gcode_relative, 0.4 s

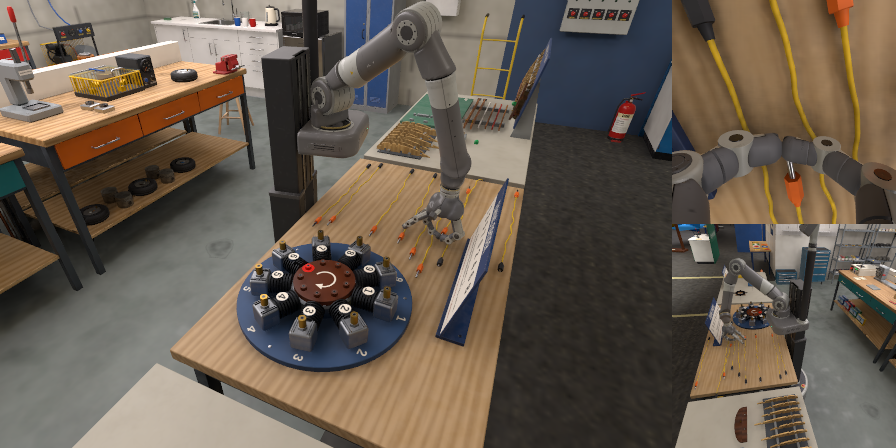R 474 -162 855, -3 2 -100, -88 48 3, 0, tips 0 -13 159, 30 120 161, 0 7 160, -30 120 161. Base. Camera 411 -1305 1644, -21 80 -56, 97 25 0

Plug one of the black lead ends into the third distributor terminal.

G91 G1 X1.4 Y3.6 Z6.5 A0.0 B0.0 C0.0 S4.5
M100 (thumb) 0.0 -9.4 0.3
M100 (index) 0.0 -0.7 1.5
M100 (middle) 0.0 8.2 -0.3
M100 (ring) 0.0 -0.2 1.0
